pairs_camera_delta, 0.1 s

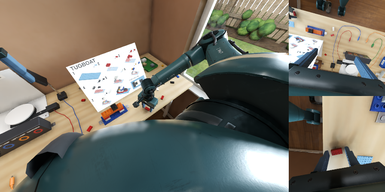R 20 78 626, 1 60 80, -82 -46 35, 47. L -354 -20 233, 0 59 80, -79 49 -36, 110. Base. Head -37 54. Camera 1347, 0 -59 -80

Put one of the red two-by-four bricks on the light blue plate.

R: grip=-40 | L: position x=+0 y=+0 z=+0 | base forward=+0 left=+0 turn_left=+0.0
